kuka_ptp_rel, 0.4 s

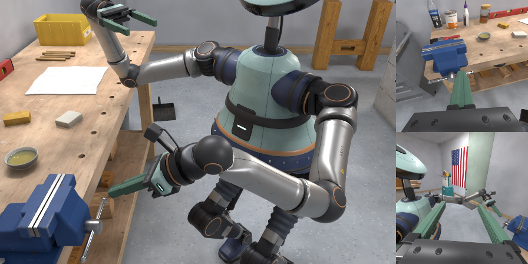R joints 63 47 2 98 -43 90 -17, 341 -210 1206, -4 100 -7, 100 4 -5, 80. L joints 70 27 -39 82 -103 69 -15, 620 66 993, 49 -69 -53, -82 -58 0, 0. Torso joints 207. Camera 841 534 1461, -58 -60 -55, -72 69 0

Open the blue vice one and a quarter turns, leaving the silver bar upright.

R: PTP_REL {A1 0.00, A2 0.02, A3 0.02, A4 0.06, A5 0.01, A6 -0.03, A7 0.03}
L: PTP_REL {A1 -6.17, A2 -4.34, A3 -0.17, A4 -2.35, A5 -1.60, A6 -11.46, A7 -5.15}
